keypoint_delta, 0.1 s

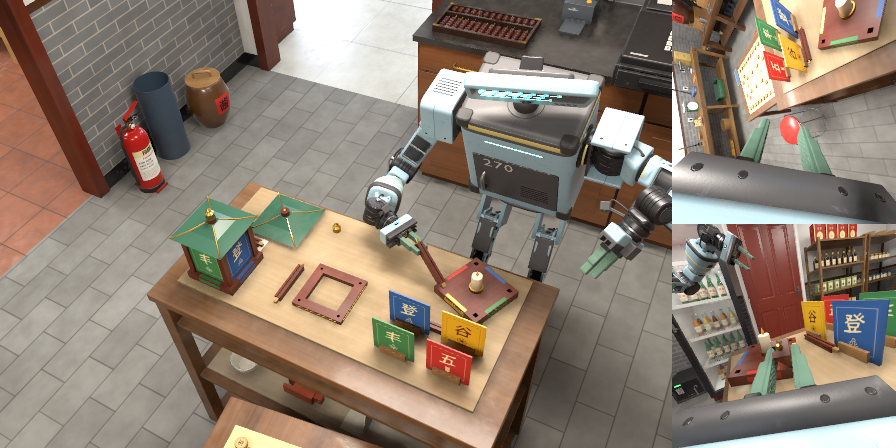R 119 1487 1312, 61 1 -79, -79 -3 -61, 20. L 497 1258 1008, -65 71 -29, 65 71 28, 40. Base. Camera 1609, -6 72 69, 100 9 0

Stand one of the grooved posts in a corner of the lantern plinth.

R500500500485500489516501512 L500500500
